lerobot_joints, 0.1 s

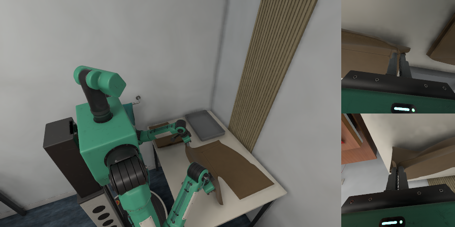R joints 1 24 -1 140 19 -112 24, 438 -313 234, 43 -6 -90, 11 99 -1, 3. L joints 19 6 -32 106 9 -104 28, 547 75 128, 28 -4 -96, 11 99 -1, 7. Torso joints 701. Base. Camera 67 -623 1080, 35 71 -62, 89 -46 -2
{"right_j1.pos": 0.6, "right_j2.pos": 23.7, "right_j3.pos": -0.6, "right_j4.pos": 139.5, "right_j5.pos": 19.4, "right_j6.pos": -111.9, "right_j7.pos": 24.1, "right_grip.pos": 3, "left_j1.pos": 19.2, "left_j2.pos": 6.2, "left_j3.pos": -31.9, "left_j4.pos": 106.1, "left_j5.pos": 8.8, "left_j6.pos": -103.9, "left_j7.pos": 27.9, "left_grip.pos": 6, "t1.pos": 701.2, "forward.pos": 0.0, "left.pos": 0.0, "turn_left.pos": 0.0}

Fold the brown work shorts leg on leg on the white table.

{"right_j1.pos": 7.4, "right_j2.pos": 27.7, "right_j3.pos": -3.2, "right_j4.pos": 136.2, "right_j5.pos": 24.2, "right_j6.pos": -113.8, "right_j7.pos": 28.2, "right_grip.pos": 0, "left_j1.pos": 21.4, "left_j2.pos": 5.2, "left_j3.pos": -31.3, "left_j4.pos": 104.4, "left_j5.pos": 9.9, "left_j6.pos": -106.2, "left_j7.pos": 27.5, "left_grip.pos": 5, "t1.pos": 701.3, "forward.pos": 0.0, "left.pos": 0.0, "turn_left.pos": 0.0}
